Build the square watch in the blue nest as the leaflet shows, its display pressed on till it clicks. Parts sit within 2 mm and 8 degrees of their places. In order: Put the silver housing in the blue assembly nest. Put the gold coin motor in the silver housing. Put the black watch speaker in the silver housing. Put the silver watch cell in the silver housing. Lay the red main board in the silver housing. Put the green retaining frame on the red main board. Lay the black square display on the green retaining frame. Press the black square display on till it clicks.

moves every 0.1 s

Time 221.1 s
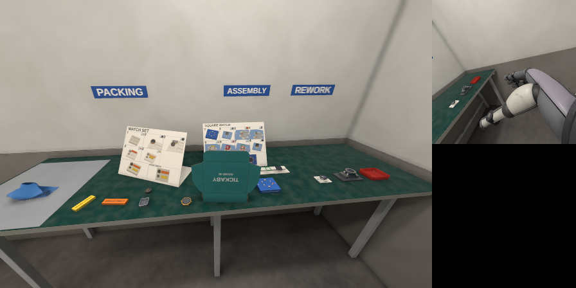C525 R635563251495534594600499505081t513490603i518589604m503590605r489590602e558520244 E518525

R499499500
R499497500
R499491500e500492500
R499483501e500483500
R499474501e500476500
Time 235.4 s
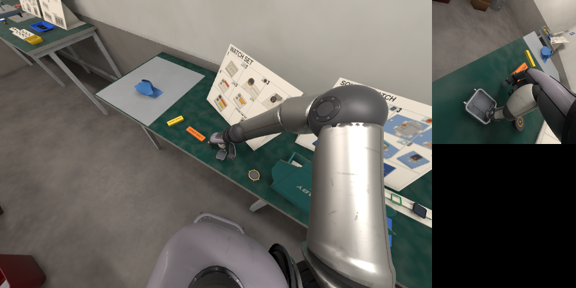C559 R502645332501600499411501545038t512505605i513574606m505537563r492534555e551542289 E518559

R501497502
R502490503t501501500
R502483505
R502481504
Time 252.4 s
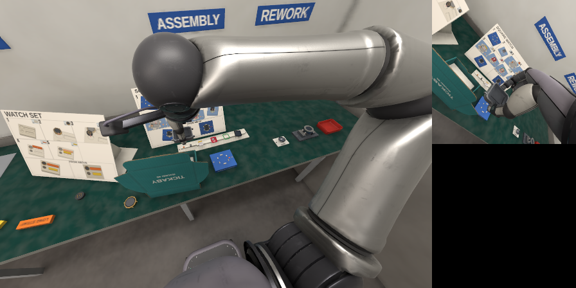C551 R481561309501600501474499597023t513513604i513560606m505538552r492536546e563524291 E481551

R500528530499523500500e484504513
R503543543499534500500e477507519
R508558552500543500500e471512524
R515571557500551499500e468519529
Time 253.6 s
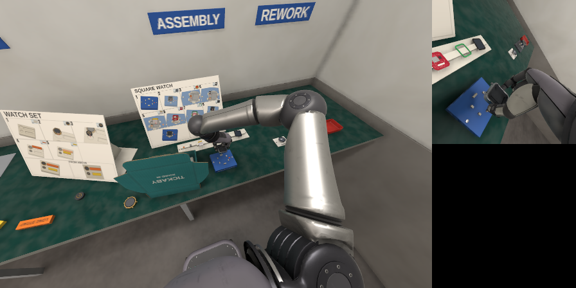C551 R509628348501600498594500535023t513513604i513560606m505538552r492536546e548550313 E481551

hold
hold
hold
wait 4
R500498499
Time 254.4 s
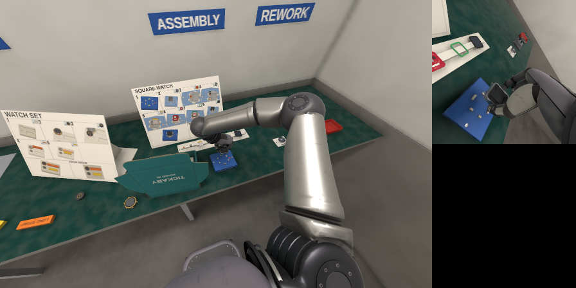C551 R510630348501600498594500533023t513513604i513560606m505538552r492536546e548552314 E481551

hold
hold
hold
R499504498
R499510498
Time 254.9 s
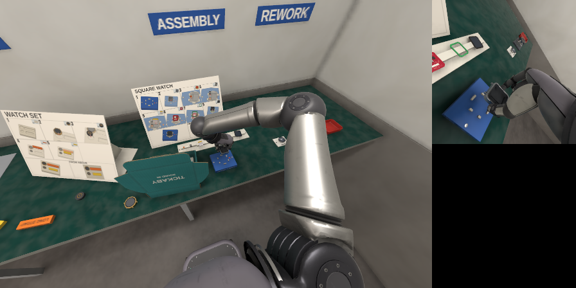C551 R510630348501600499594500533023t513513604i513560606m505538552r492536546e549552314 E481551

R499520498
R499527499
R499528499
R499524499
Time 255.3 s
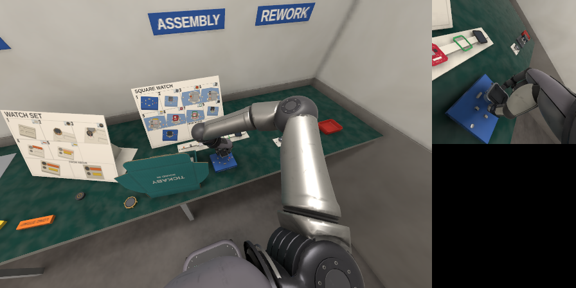C551 R510638348501600498594500533023t513513604i513560606m505538552r492536546e546555315 E481551

R499517499
R499510499e499509502
hold
hold
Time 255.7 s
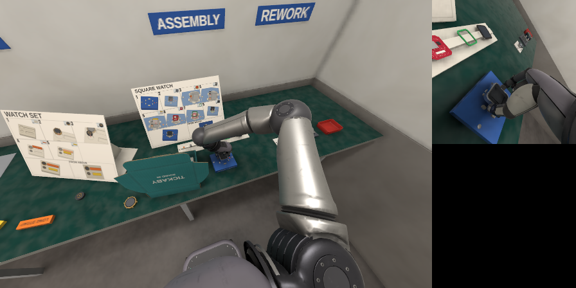C551 R510642348501600498594500533023t513513604i513560606m505538552r492536546e545558316 E481551

hold
hold
R500500497
R500500495501500499500
R500501493
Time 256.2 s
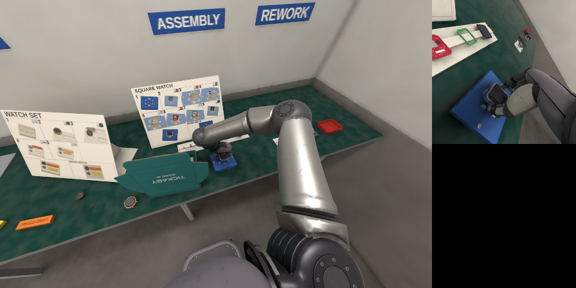C551 R510642348501600499594500533023t513513604i513560606m505538552r492536546e546558316 E481551

R500501493501499498500
R499501495500499499500
R499502497
hold
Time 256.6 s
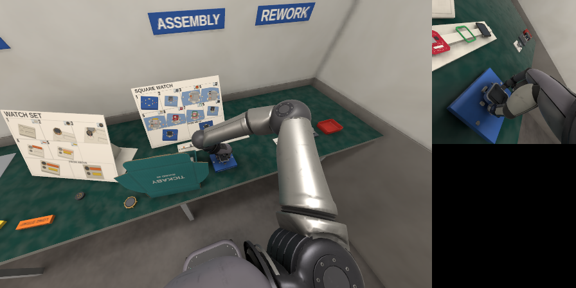C551 R510643346502600499594498534023t513513604i513560606m505538552r492536546e545558316 E481551

hold
hold
hold
R499499499500500499500
R499500499
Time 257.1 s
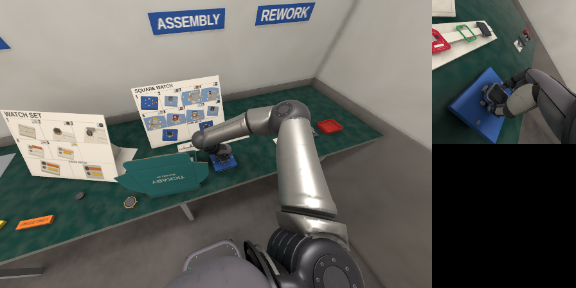C551 R510643346502600499594498534023t513513604i513560606m505538552r492536546e545558316 E481551

R499502499500501499500
R499503499
R499504499
R499504499
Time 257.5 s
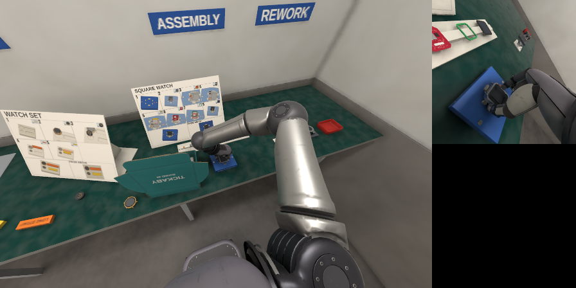C551 R510645346503600499594497533023t513513604i513560606m505538552r492536546e544559316 E481551

hold
hold
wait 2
Rt500505500i500495499
Rt500499500i500499500
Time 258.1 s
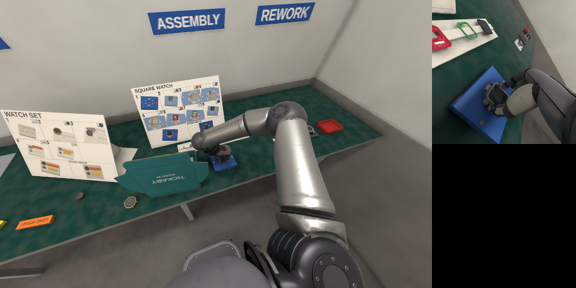C551 R510645346503600499594497533024t513513605i513560606m505538552r492536546e544559317 E481551

Rt500498500i500502500
Rt500497500i500503500
Rt500496500i500504500
Rt500493500i500510500m500499502r500499502
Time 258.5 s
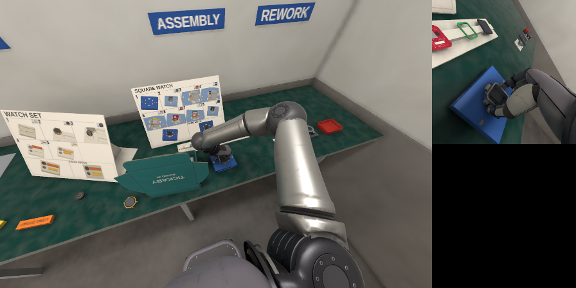C551 R510645346503600499594497533027t513510605i513563606m505538552r492536546e544559317 E481551

Rt500490500i500514500m500500505r500499504
Rt500494500m500500505r500499504
Rm500500505r500499505
Rm500500505r500499505
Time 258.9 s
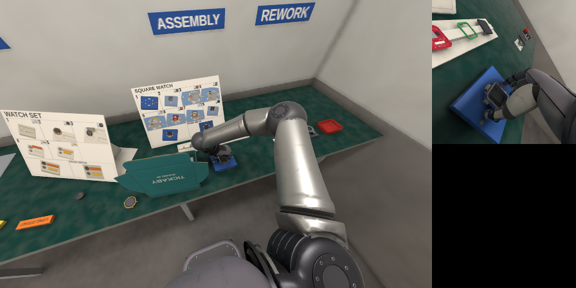C551 R510645346503600499594497533042t513502605i513576606m505537558r492534551e544559317 E481551

Rm500499504
Rm500499503r500500503
R500498499
R500497499m500500501
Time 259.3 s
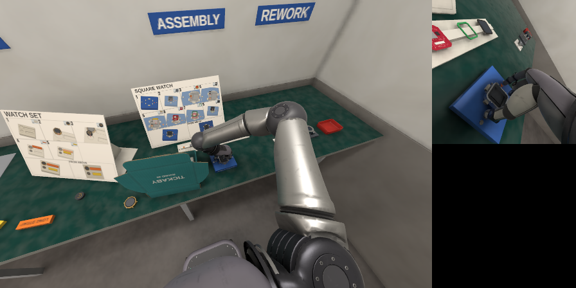C551 R510645346503600499594497533042t513502605i513577606m505536562r492534555e544559317 E481551

R500492499i500499500
R500487498
R500481495
R502478491
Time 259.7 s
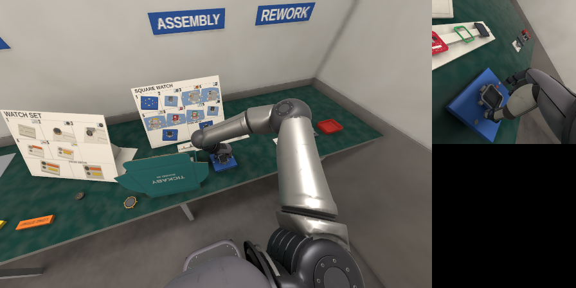C551 R510641345503600499594497533042t513502605i513576606m505537562r492534555e545557316 E481551

R503479488e511490496
R504484487
R503489489
R502494492
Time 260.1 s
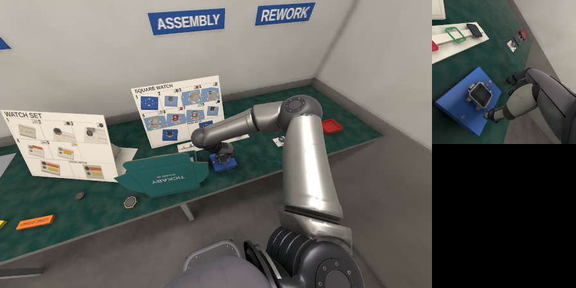C551 R512636341503600499594497533042t513502605i513576606m505537562r492534555e548554315 E481551

R500496495
R500498497
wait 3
Ri500501500
Rt499497500i500504500
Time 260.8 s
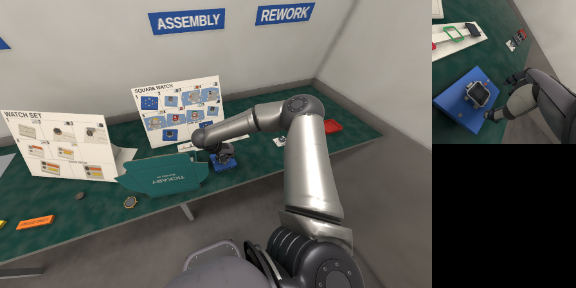C551 R512636341503600499594497533042t513502605i513577606m505537562r492534555e549553314 E481551

Rt499493500i500509499
Rt499489499i500511498
Rt500490498i500509498
hold
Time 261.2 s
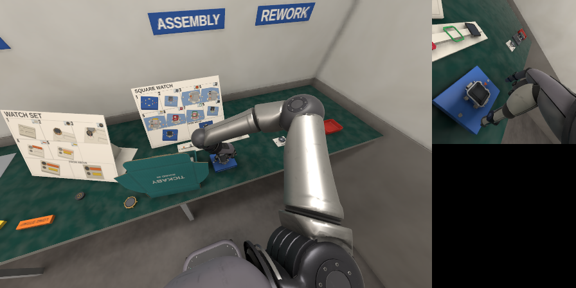C551 R512636341503600499594497533059t512491604i512588604m505537562r492534555e549553314 E481551

hold
Rt500499500
hold
hold
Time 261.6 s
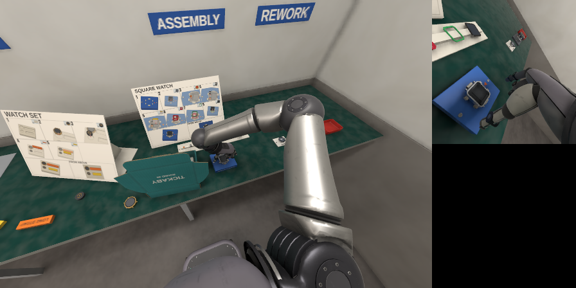C551 R512636341503600499594497533061t512489603i512589604m505537562r492534555e549553314 E481551

hold
hold
R499494499t500508501i500490499
R498487499500498499500t500511498i500483491
R492478502501494500500t500511495i500484488
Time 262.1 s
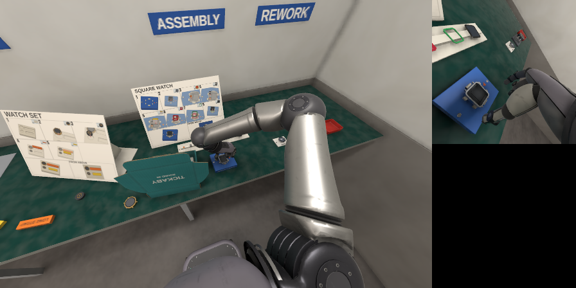C551 R512633341504600499594497534045t512498604i512575600m505537562r492534555e549553314 E481551

R485472505501487500500t500512489i500489489
R471471512501479501500t500510488i501490494
R459474519501471501500t501512491i502489498e485489498
R451480523502466501500t501511495i501490499e481494500
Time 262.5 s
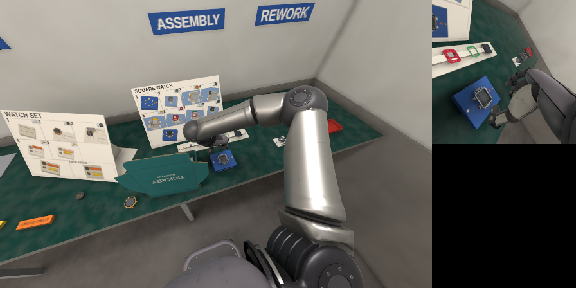C551 R502625345502600501583498556025t513511591i514562591m505537562r492534555e547548313 E481551

R448487524502463502500t501510498i501489500e481498501
R449493524501462502500t501511499i500495500e483501502
R450496524501461503500t501508500i501495500e486503502
R451500523501461503500t501506500i500498500e488506503
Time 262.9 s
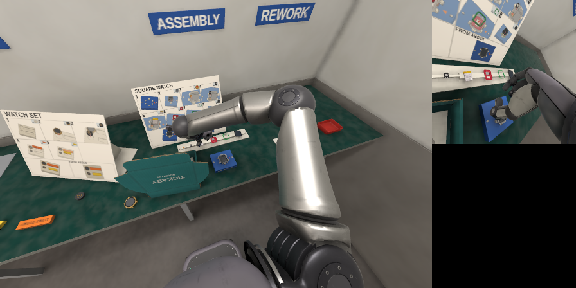C551 R485622354500600502551499586010t514523590i515555592m505537562r492534555e541547313 E481551

R451504523501461503500t500497500i501496499e489509504
R452510523501461503500t500501498i501492497m500500498r500500498e488513505
R453517523500461503500t500501500i500499500m500500501r500500501e487518506
R456528521500461503500i499502501m500500501r500500501e488528508
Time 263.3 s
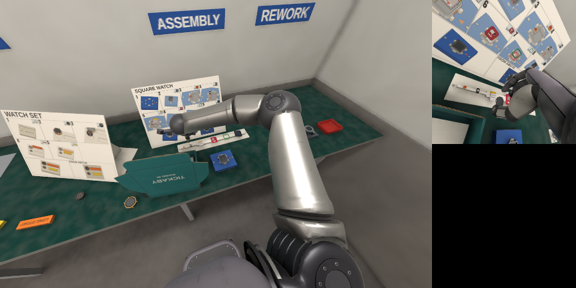C551 R469626361496600501509500600006t514524590i515550590m505536562r492534555e536551315 E481551

R461538518500462503500t500503499i500500501m500500501r500500501
R472545513500467503500t500501500i500502500
R483546508500473503500i500501500
R492540503500482502500
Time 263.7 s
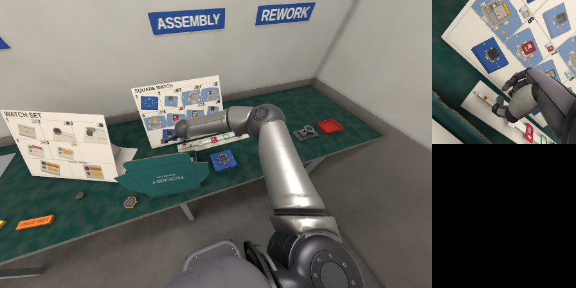C551 R460640366494600498472500596006t514526590i515552591m505537562r492534556e532562317 E481551

R498531501
R500521499500496501500
R500512499
hold
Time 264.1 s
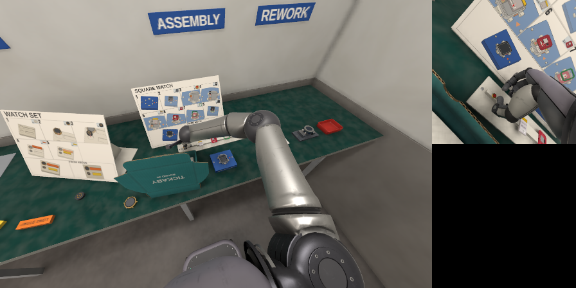C551 R460647366493600498467500594006t514526590i515553591m505537562r492534556e531567318 E481551

R500502499
hold
hold
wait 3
R498501498
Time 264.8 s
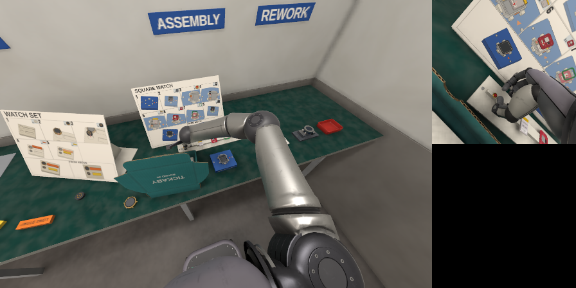C551 R460647366493600498467500594006t514526590i515553591m505537562r492534556e531567318 E481551

R497503497
R496505497
R497507497
R498506498
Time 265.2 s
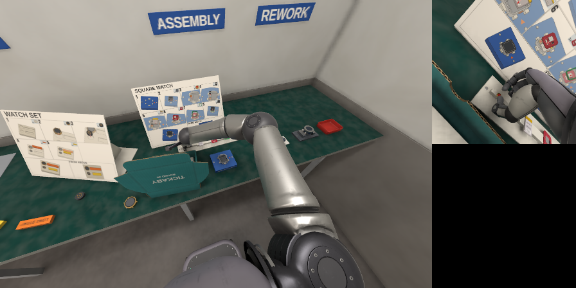C551 R459650365493600497467500594006t514526590i515553591m505537562r492534556e530568318 E481551

R499504498
hold
hold
hold
Rt500504500i500496500
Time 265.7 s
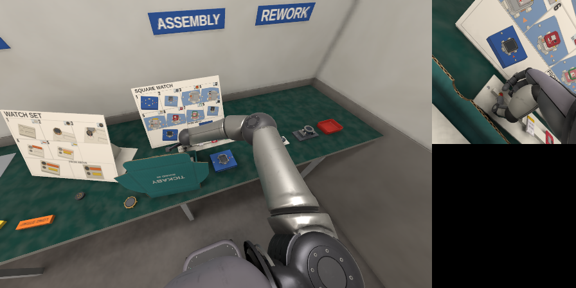C551 R459650365493600498467500594006t514526590i515553591m505537562r492534556e530569318 E481551

hold
Ri500495500
Rt500503500i500495500
Ri500495500
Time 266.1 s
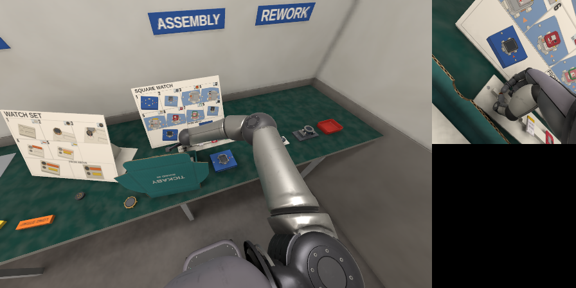C551 R459650365493600498467500594000t514530590i515547592m505536562r492534556e530569318 E481551

Rt500502500i501495500
Rt500499499i500499499
Rt501502498i501497497m500500498r500500498
Rt501503497m500500497
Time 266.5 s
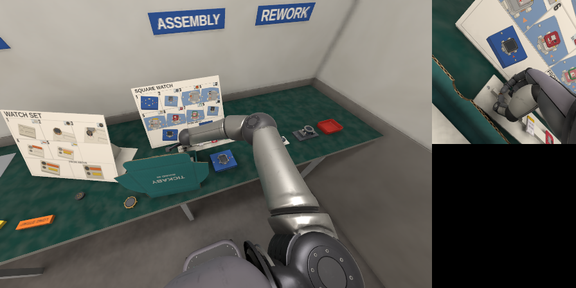C551 R459650365493600498467500594000t515529590i516546591m505536561r492534555e530569318 E481551

R499497499t501505498i501496498r500500497
R499495499m500500497
R499491499m500500497r500500498
R500489499r500500498
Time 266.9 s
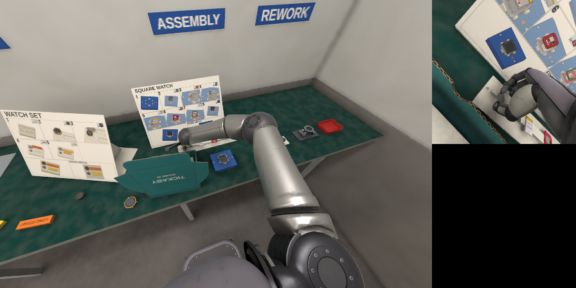C551 R459649365493600498467500594000t515529590i516546592m505537558r492534552e530568318 E481551

R500489499m500500497r500500498
R500492499
R500495499m500500498r500500498
hold
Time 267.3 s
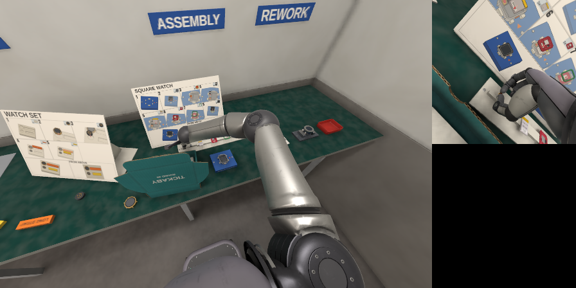C551 R459647365493600498467500594000t515529590i516546592m505537555r492534550e531566317 E481551

hold
hold
R499493499m500501499r500501499
R501487498e506495500
R506477498500499500500e513490500
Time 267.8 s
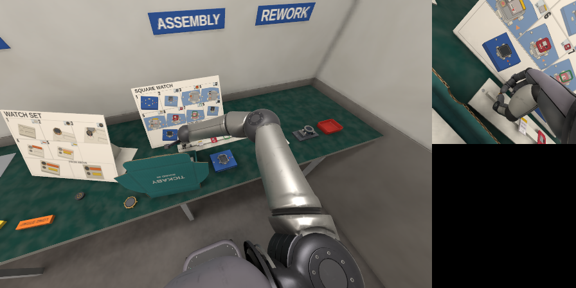C551 R459646365493600498467500594000t515529590i516546592m505537554r492534549e531565317 E481551

R516471498500498500500
R534472499500497500500
R550478498500496500500
R562487495500495500500
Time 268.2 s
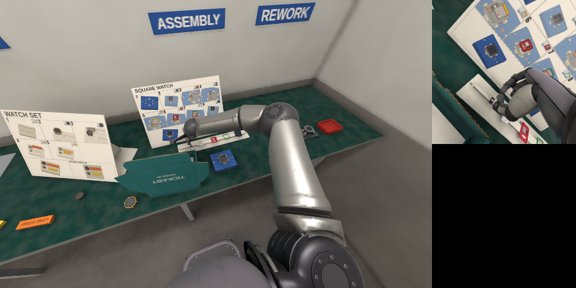C551 R468636365493600498464500593000t515529590i516546592m505538554r492535548e542560317 E481551

R566493490500494500500
R565497480500494500500e567496480
R561499470500494500500e567500475
R555501459499494500500e566505470
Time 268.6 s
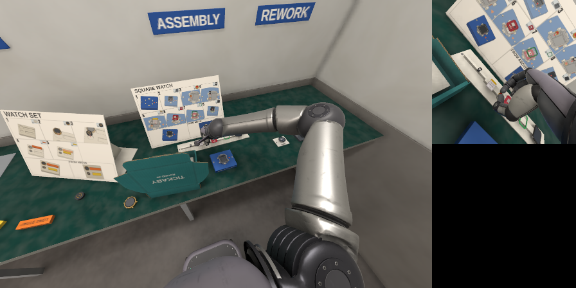C551 R490635360493600498458499591000t515529590i516546592m505538554r492535548e564557311 E481551

R548503453499494500500
R539510454499495500500
R530517461500496500500
R519522474
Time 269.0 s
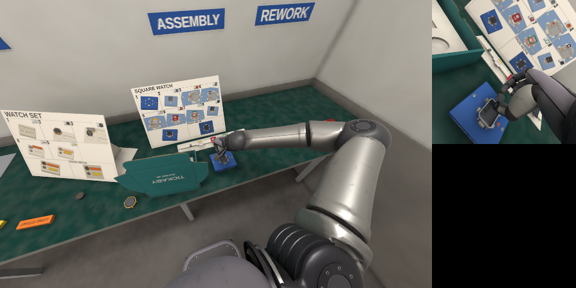C551 R504638346492600497453499588000t515529590i516546592m505538554r492535548e582561301 E481551

R510523485
R504518494
R500512498
R499506499
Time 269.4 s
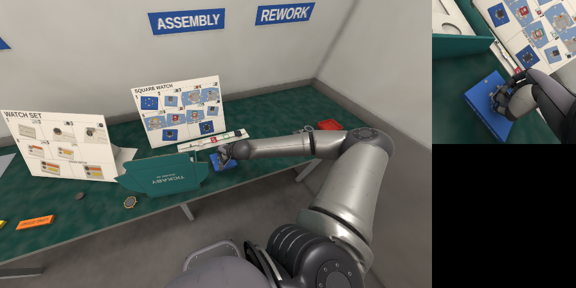C551 R507644343493600497452499588000t515529590i516546592m505538554r492535548e584565300 E481551

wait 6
R500500500
hold
hold
hold
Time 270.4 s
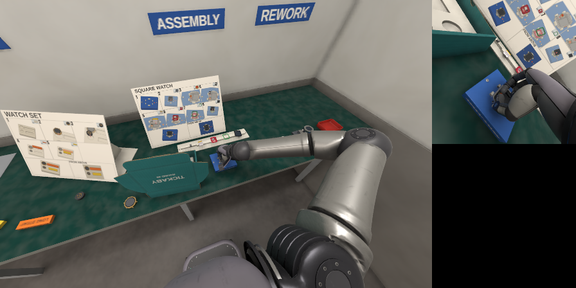C551 R507645343493600497452499588000t515529590i516546592m505538554r492535548e584565300 E481551

R499500499499499499500
R499501499
R499503500
R499503500
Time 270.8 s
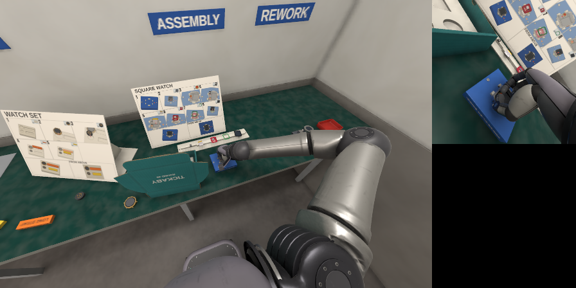C551 R508646343494600496451501587000t515529590i516546592m505538554r492535548e583565301 E481551

hold
hold
R499500499
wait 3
R499499499
R498498499
hold
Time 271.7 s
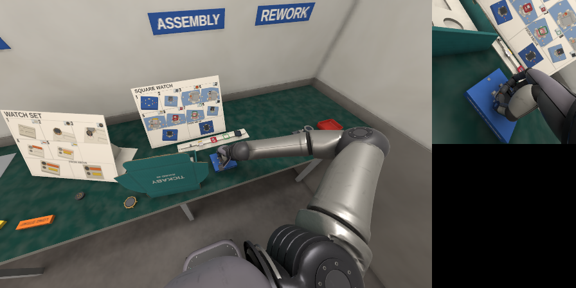C551 R507646343493600496451501587000t515529590i516546592m505538554r492535548e583565301 E481551

R499500499
hold
hold
hold
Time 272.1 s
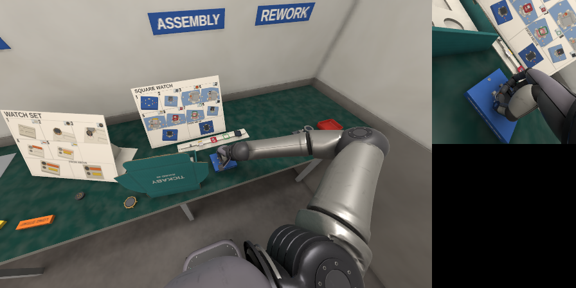C551 R507646343493600496451500587000t515529590i516546592m505538554r492535548e583565301 E481551

hold
Rt500502499i500498499
Rt500499500i500499500
Rt500498500i500502500
Rt500497500i500503500
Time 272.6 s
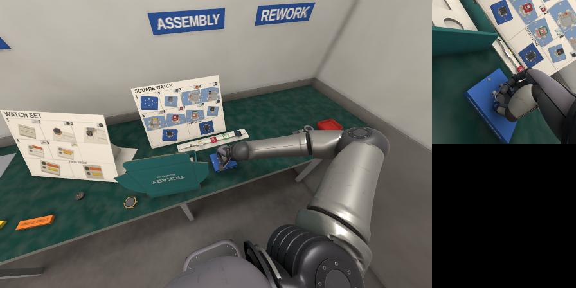C551 R507646343493600496451501587001t515528590i516547592m505538554r492535548e583565301 E481551

Rt500496500i499507500m500500501r500500501
Rt500498500m500499504r500499504
Rm500499506r500499505
Rm500499506r500499505
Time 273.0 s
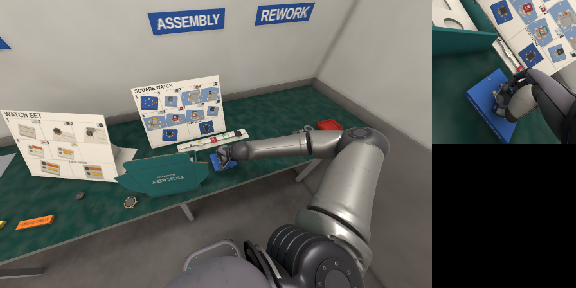C551 R507646343493600496451501587006t515526590i515553592m505536558r492534552e583565301 E481551

Rm500500505
Rr500500502
R499498499
R499496500
